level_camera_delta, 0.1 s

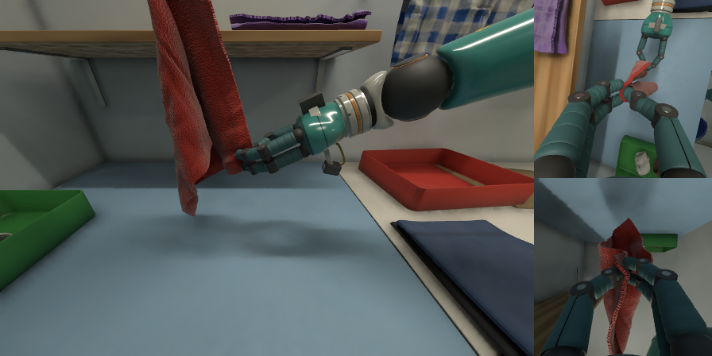R -30 109 273, -90 42 10, -7 9 -99, 0, tips 0 -7 147, 12 8 148, -12 7 148. L -123 -126 284, 38 87 31, 11 29 -95, 0, tips 0 7 146, 12 -7 147, -12 -5 147. Base. Head 0 29. Camera 289, 0 48 88, 100 0 0

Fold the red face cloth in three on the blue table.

R519489508504502488501t500513494i500490496m500491497 L490504509502503494500t500490496i500507497m500508496 B500500500 E500500
